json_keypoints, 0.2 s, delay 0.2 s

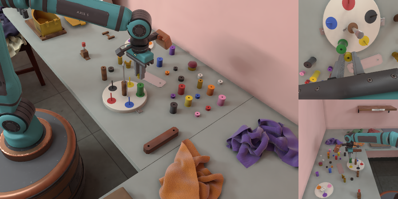R 531 -347 109, 0 -1 -100, -13 99 -1, 20. Base. Camera 28 -1089 817, 44 58 -69, 82 -58 3
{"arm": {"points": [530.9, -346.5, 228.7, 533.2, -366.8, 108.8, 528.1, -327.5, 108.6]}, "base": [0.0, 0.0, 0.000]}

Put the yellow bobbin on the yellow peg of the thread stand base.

{"arm": {"points": [518.3, -288.4, 206.9, 519.5, -298.9, 86.9, 516.7, -279.1, 86.8]}}
